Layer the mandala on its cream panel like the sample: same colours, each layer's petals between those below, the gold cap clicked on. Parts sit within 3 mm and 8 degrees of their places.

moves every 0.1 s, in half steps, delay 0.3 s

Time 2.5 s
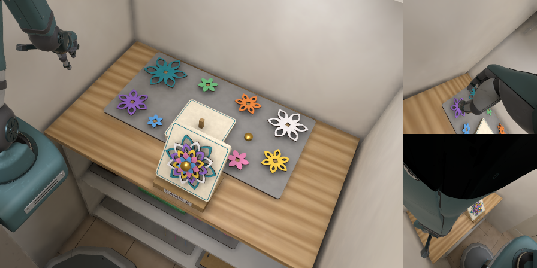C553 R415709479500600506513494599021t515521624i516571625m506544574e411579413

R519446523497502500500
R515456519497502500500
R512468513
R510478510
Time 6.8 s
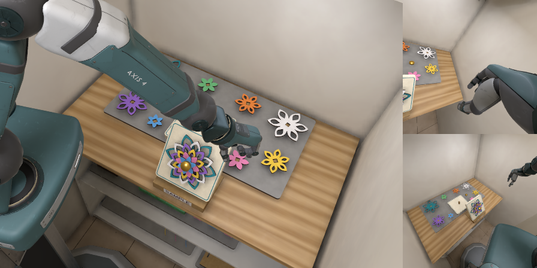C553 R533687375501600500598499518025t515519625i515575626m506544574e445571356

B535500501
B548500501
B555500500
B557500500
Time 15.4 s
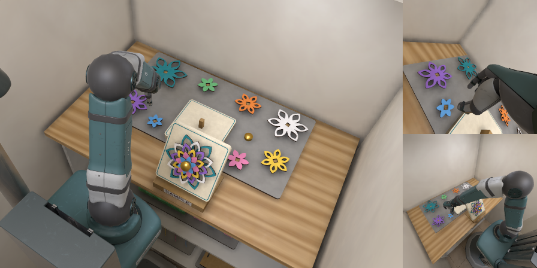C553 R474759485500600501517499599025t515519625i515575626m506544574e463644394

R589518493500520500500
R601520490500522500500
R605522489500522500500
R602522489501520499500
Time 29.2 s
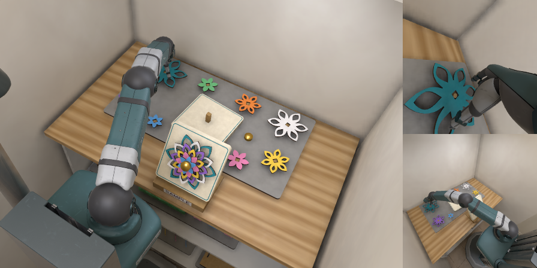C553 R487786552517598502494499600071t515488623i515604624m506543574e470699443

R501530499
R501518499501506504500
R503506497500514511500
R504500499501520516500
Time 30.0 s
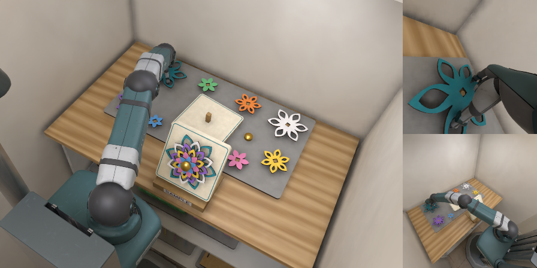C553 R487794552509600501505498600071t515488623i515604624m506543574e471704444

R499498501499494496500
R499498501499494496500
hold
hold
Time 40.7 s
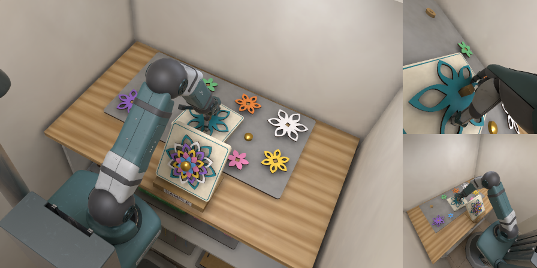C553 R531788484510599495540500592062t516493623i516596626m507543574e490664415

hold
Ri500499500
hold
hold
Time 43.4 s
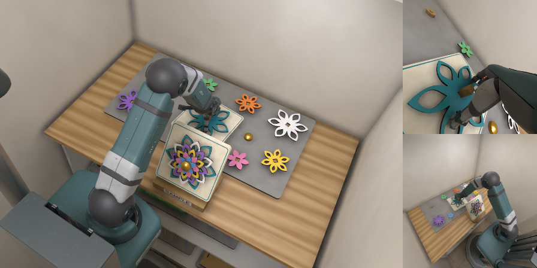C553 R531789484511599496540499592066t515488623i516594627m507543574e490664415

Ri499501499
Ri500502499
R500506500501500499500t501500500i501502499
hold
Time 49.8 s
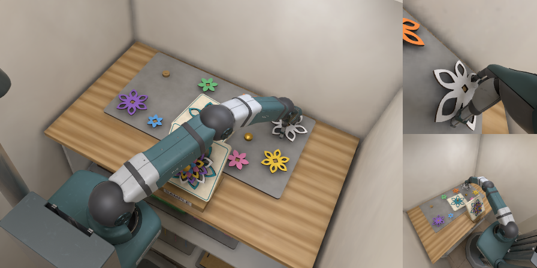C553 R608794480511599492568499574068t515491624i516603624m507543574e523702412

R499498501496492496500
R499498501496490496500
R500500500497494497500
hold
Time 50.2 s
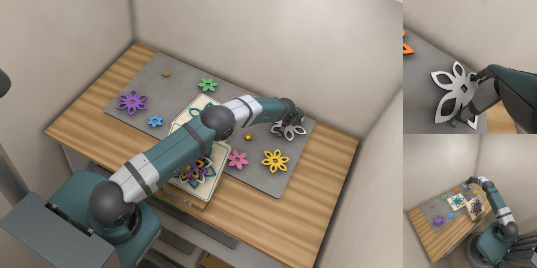C553 R608794480503600498577499564068t515491624i516603624m507543574e523702412

R500500500
hold
hold
hold
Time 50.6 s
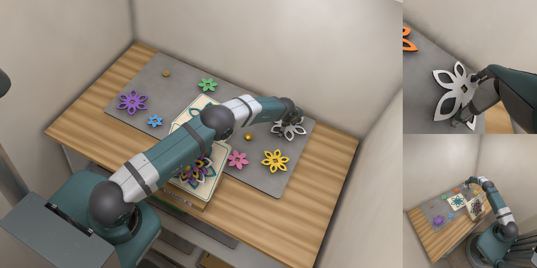C553 R608794480506600496574499567068t515491624i516603624m507543574e523702412

Rt500506501i500492501
hold
Rt500506500i500493500
Rt500503500i500495500
Rt500503500i500495500
Rt500504500i500494500
Ri499498500
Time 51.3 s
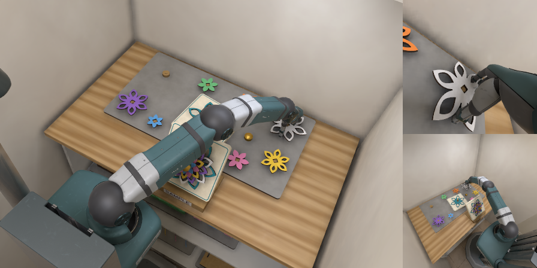C553 R608793480506600496574499567058t515497625i516595625m507543574e523702412

Rt499502500i499497500
Rt500505501i500493501m500500498
Rt500509501i501488501m500500497
R500492500t500510501m500500497
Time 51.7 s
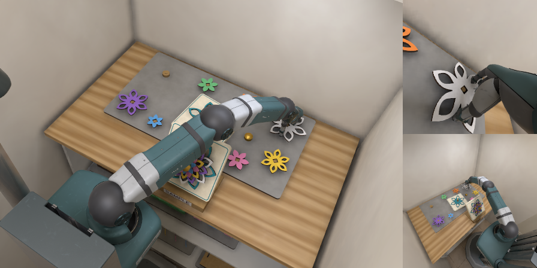C553 R608793480506600496574499567053t516499624i516591625m507543574e523702412

R500480500t500511501m500500497
R500460500t500511501i500491500m500500497
R497438500m500500497
R484426501500498500500m500500497
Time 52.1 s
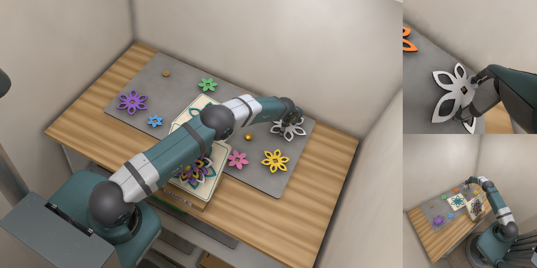C553 R608793480506600496574499567051t515500625i516588626m507543571e523702412

R462428500499494501500
R433444502497492500500i500490500m500500497
R409470503497488500500
R397490504497486500500m500500497
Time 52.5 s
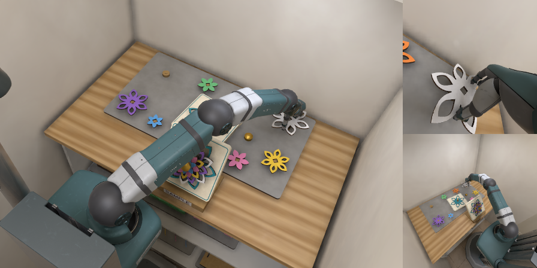C553 R607783480506600496574498568050t515501625i515588626m507544568e521693411

R392500505497484500500
R388502506497482500500
R387500505496482501500m500501499
R389500505496482501500
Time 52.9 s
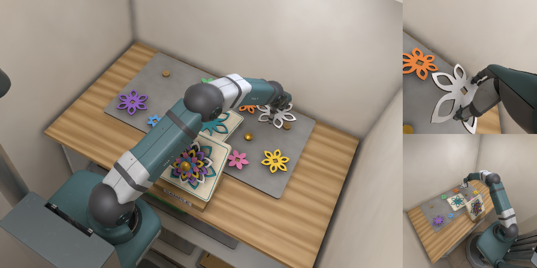C553 R589774480507600495568499574050t515501625i515588626m507544565e511677409

R389500505497482500500
R389502505497480500500
R392500505497480500500
R399500507497482500500
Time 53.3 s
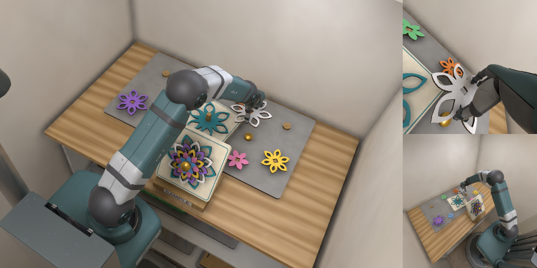C553 R568774481508599494559500581050t515501625i515588626m507544563e501666408

R411500507497484500500
R425502505497486500500
R440506504497488500500
R459508503499492501500
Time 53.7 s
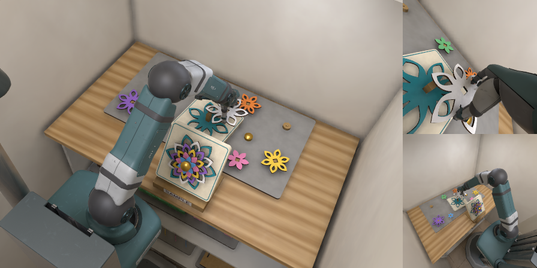C553 R546774481510599493547501588050t515501625i515588626m507544563e491659407

R474510502499496501500
R489508502500498500500
hold
R499502501
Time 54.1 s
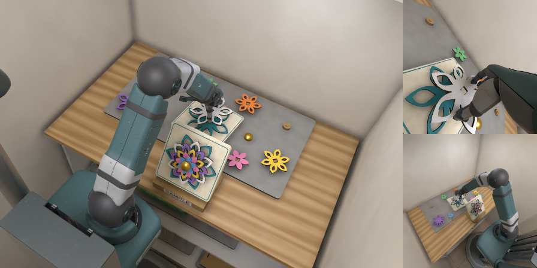C553 R531775482512599493537503593050t515501625i515588626m507544563e486657408

hold
hold
hold
hold
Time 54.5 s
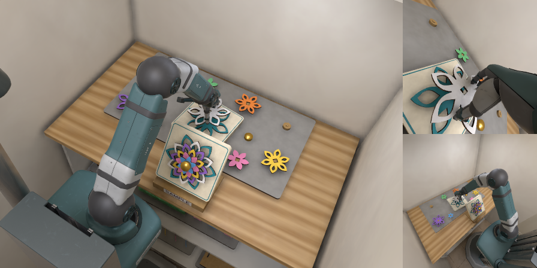C553 R529776482512599493536503593050t515501625i515588626m507544563e486657408

Rt499510500i501490500
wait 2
R501506501
R501512504
R501514504
R501512501
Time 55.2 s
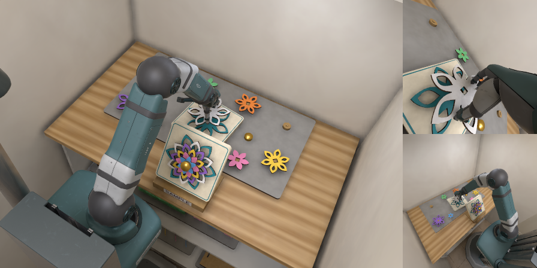C553 R529776482512599493536503593050t514501625i515588626m507544563e486657408

R500512500
R500516500
R500522500
R500528500
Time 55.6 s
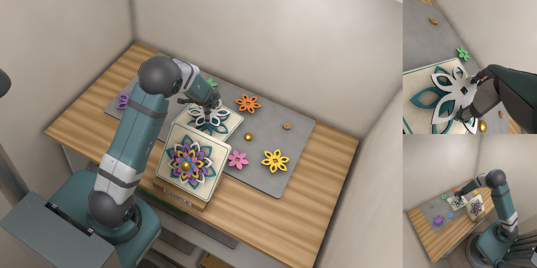C553 R530779483512599493536503593050t514501624i515588626m507544563e487659410

R499530499t502510501i501491500
R499528499
R500516500
Rt502511501i501489500
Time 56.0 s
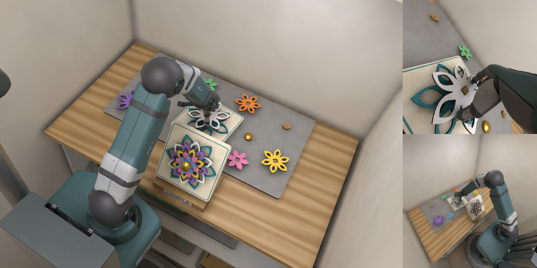C553 R530783483512599493536503593050t514501624i515588626m507544563e488661412

hold
hold
R499502499t500506500i500495500
Rt500500499i500501500
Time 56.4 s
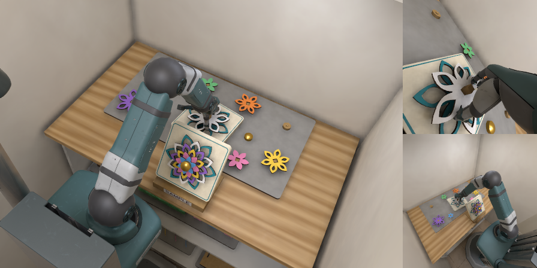C553 R530787483512599493536503593050t514501625i515588625m507544563e489663414

R499500499t500498500i500502500
R500500497t501495500i501504500
Rt501491500i501510500m500499503
R500500497t502490499i501511500m500500506
Rt502492499i501509499m500498507
Rt501500500i500502500m500500506
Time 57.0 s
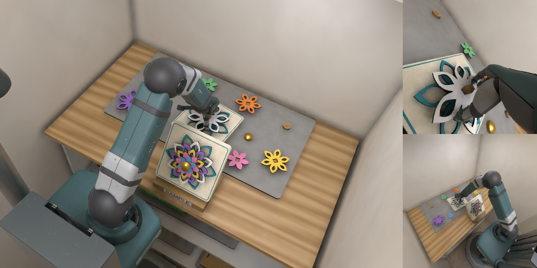C553 R529787483512599493536503593055t514498624i515592625m507544563e489663414

Rt500504501i500498501m500500505
Ri499499500m500501504
Rt499500500i499501499
R500496500
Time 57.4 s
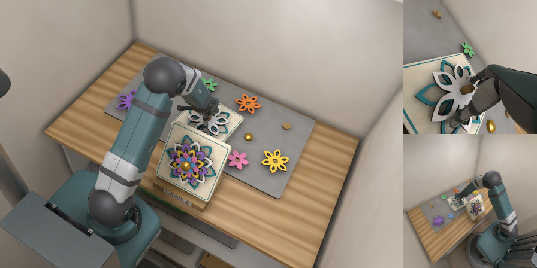C553 R529787482512599493536503593066t516491624i516600626m507543571e489663414

R500492500
R499478499
R497464500
R486448505503502503500
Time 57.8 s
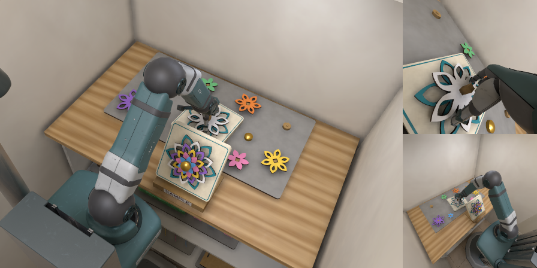C553 R529787482512599493536503593065t515492624i515601625m507544574e489663413

R467444512503504506500
R439460519505506511500
R417484526507508516500
R406498531509510519500
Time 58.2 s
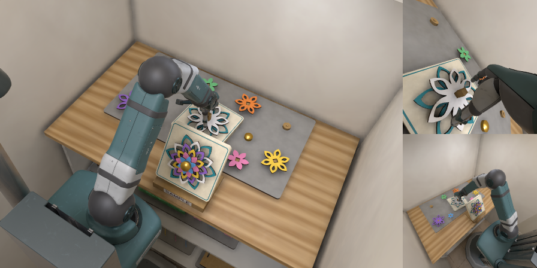C553 R527778483510599494537502593066t515492624i515601625m507544574e486659410

R401504532509510519500
R399504532509508519500
R397504534512508519500
R397506531512508519500
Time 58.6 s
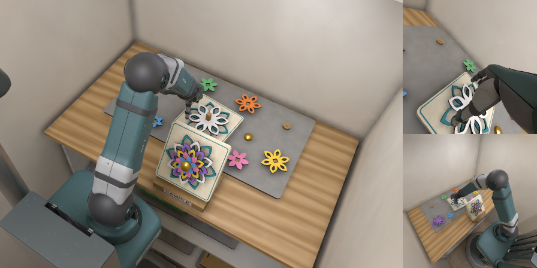C553 R510775489498600499542502591066t515492624i515601625m507544574e479655409

R397508531512506519500
R399506532512504519500
R399506532512504519500
R400508531511502517500
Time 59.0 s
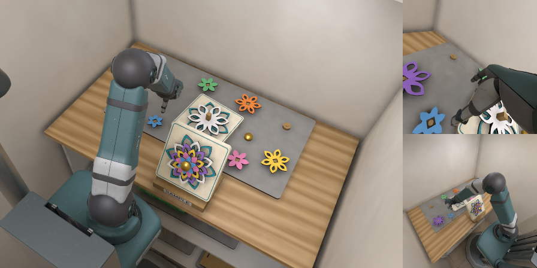C553 R488776496485599508547500588066t515492624i515601625m507544574e472655412

R406512528511502517500
R419518524509502516500
R431522520508500512500
R450530514507500507500
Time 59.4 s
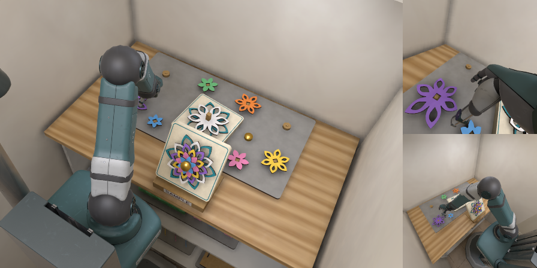C553 R467777503473595516549499587066t515492624i515601625m507544574e465657416

R470534509504500504500
R484528504
R494518500501500501500
R499508499
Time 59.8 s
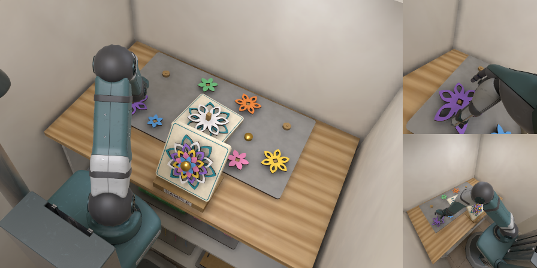C553 R454783507465591521550499587066t515492624i515601625m507544574e459661421

hold
hold
hold
hold
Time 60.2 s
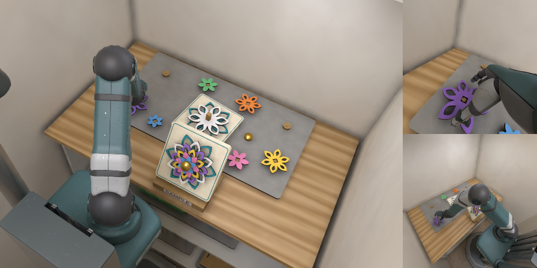C553 R453786507465591522550499587066t515492624i515601625m507544574e459664424

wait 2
R501518501
R500534500
R500536500499498499500
R500528500497496497500
R500516500496492493500
R500504500493486487500
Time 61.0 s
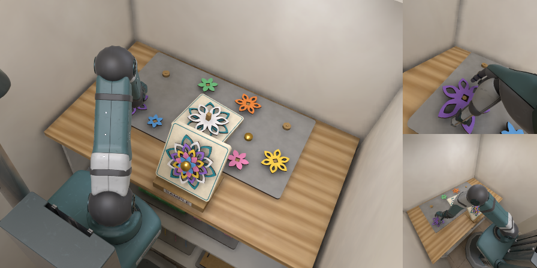C553 R453790507465591522550499587066t515492624i515601625m507544574e459667426

R500498503492480483500
R497498503492474480500
R496498504492472477500
R496498504494472479500
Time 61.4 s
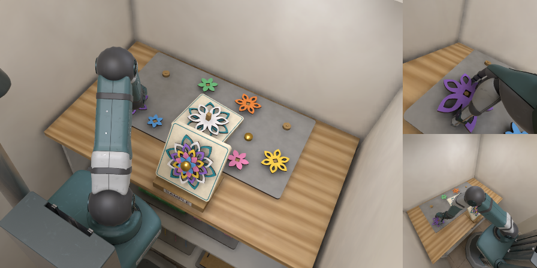C553 R453794507467593518546499589066t515492624i515601625m507544574e459669428

R496498501494472479500
R497498500495474480500
R497498500498482486500
R497500500499490493500
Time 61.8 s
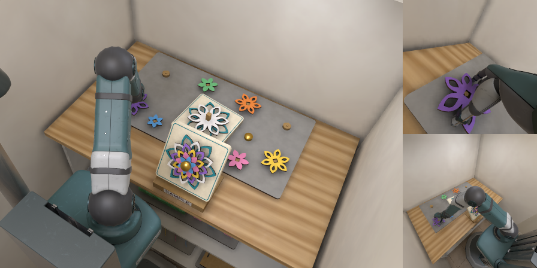C553 R453794507480598507528499596066t515492624i515601625m507544574e458669428

R500500500500500500500
R500500500500508506500
hold
R500500500501502501500
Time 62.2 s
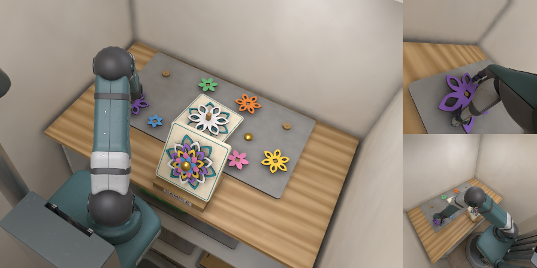C553 R452793507492600502511499599066t515492624i515601625m507544574e457669428

hold
hold
Rt500506500i500493501
Ri500492501
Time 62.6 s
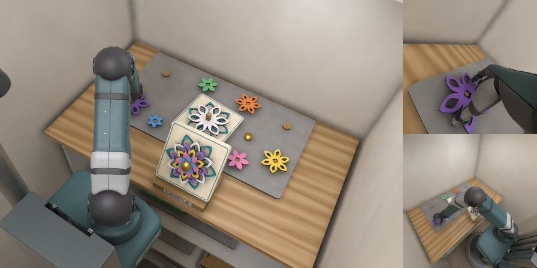C553 R452793507489599502515499599066t515492624i515601625m507544574e457669428

Rt500506500
Rt500505500i500495500
Rt500506500i500496500
Rt500506500i500496500
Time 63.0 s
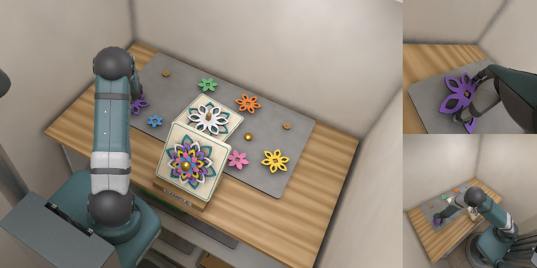C553 R452794507489599503515499599057t515497624i515595625m507544574e457669428

Rt500504501i500498501
Rt500507501i500494501m500500498
Rt501511501i501489501m500500497
hold
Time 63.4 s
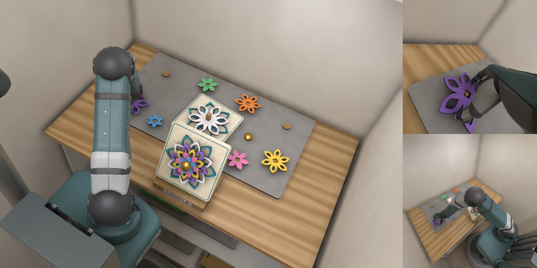C553 R452794507489599503515499599052t515501624i515592625m507544574e457669428

R500498500m500500497
R500486500t500510500m500500497
R501470499i500490500m500500497
R501448499m500500497
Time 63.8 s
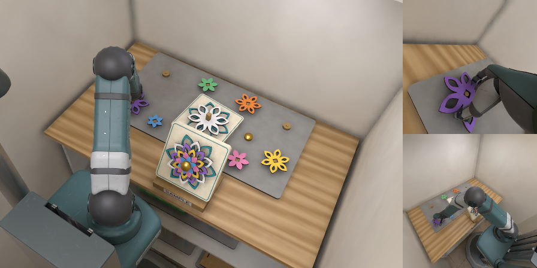C553 R452793507489599503515499599049t515503625i515590626m507544571e457669428

R506432497500502500500
R527428491500506500500t501511500i501490500m500500497
R551436485500510500500
R576460476499514499500m500500497
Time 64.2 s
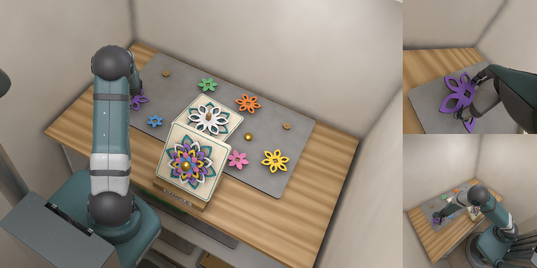C553 R452785507489599503515498599049t515503625i515590626m507544567e457665424

R594484472499516499500
R604498468499518499500t500512500i500489500m500501498
R607500468499520499500
R609500467499520499500
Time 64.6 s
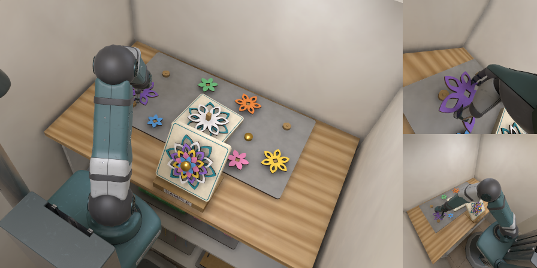C553 R465774503490599504523499597048t516503624i515590625m507544564e461656416

R609502467500520497500
R607502465500520497500
R606500467499520499500
R606500467499520499500
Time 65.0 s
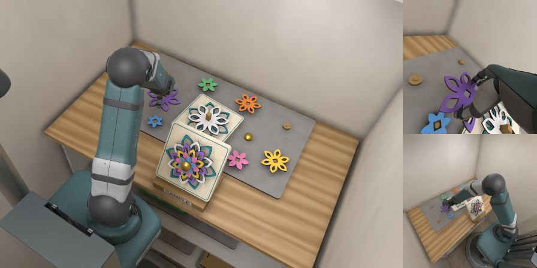C553 R487774497491600505537499593048t515504624i515589625m507545563e469655412

R603500469499518499500
R591500472499516499500
R580500474499514499500
R564504478500512497500
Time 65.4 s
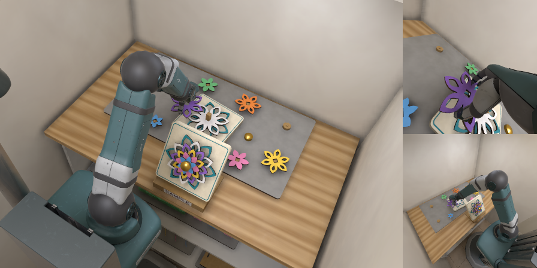C553 R508775490493600505551499586048t515504624i515589625m507545563e477655409

R550506483500508497500
R531508490499504499500
R516510493500504500500
R507506496500502500500
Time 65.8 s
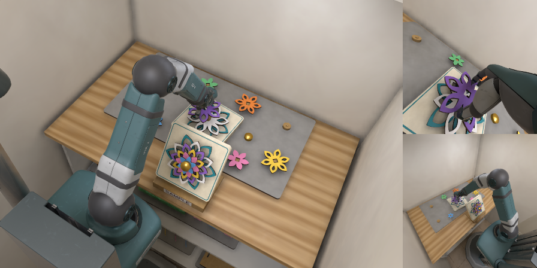C553 R524775485495600506559499581048t515504624i515589625m507545563e483656408

hold
hold
R500500500
hold
